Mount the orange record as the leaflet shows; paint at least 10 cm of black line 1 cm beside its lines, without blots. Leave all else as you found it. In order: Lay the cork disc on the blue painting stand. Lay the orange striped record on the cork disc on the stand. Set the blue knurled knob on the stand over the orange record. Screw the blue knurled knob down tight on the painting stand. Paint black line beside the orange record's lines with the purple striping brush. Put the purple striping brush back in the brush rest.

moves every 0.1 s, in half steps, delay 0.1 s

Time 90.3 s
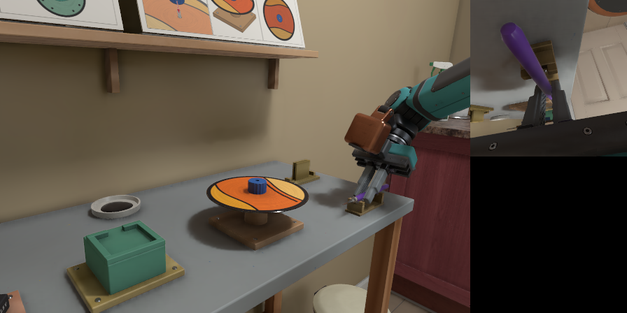C515 R565561402447571453566500425023

hold
hold
hold
R505492503
R512482507503500499509
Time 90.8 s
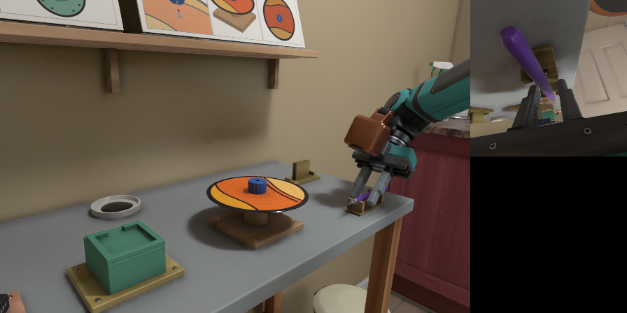C515 R565561402447571453566500425026

R519464515504500498500
R524448518507500493514
R523430517512500484500
R517418514520502477513
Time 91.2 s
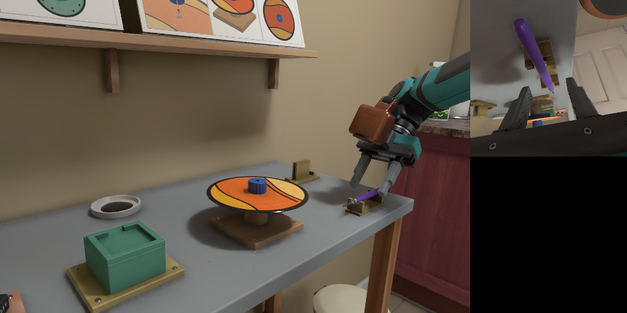C515 R569554405450575456566500425049

R513408509526500471500
R513408509526500471508
R511420509524500475500
R509438508518500481500
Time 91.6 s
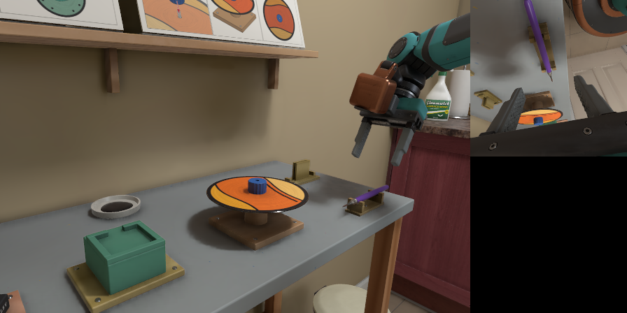C515 R571538407464588469566500425070

R505464503
R503484500503500495500
hold
hold
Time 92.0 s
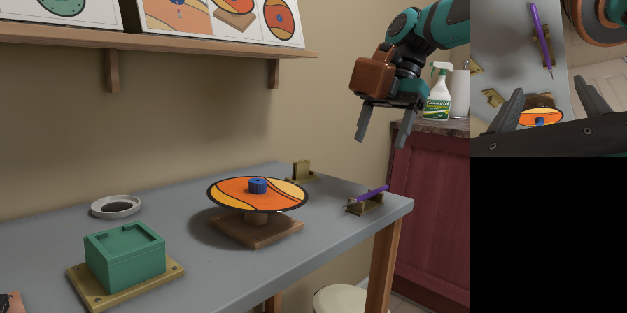C515 R572533408469591473566500425070

hold
hold
hold
hold
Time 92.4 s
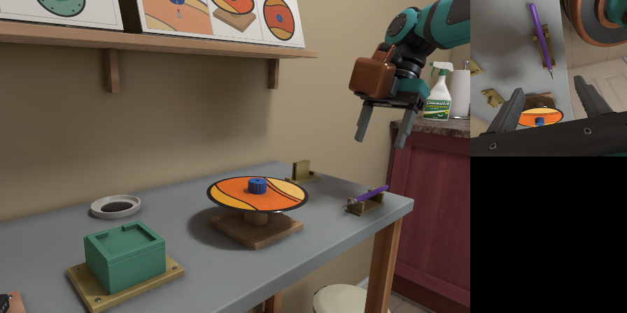C515 R572533408469591473566500425070

hold
hold
hold
hold
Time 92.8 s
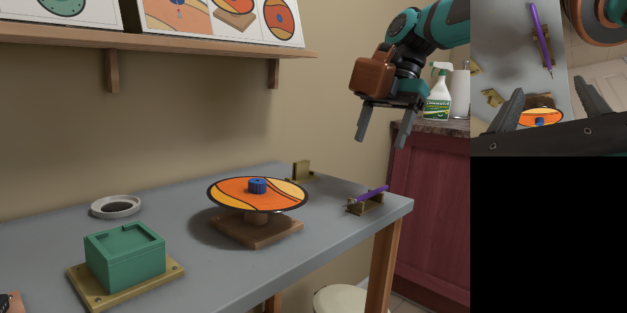C515 R572533408469591473566500425070

done
